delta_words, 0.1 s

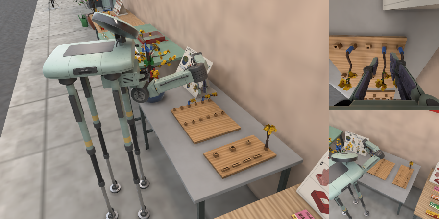R 196 953 1628, 11 95 -28, 93 0 36, 30. Base. Camera 1070, -5 56 83, 100 8 0

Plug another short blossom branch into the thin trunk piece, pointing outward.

R down 6 tipaway 0 B500500500
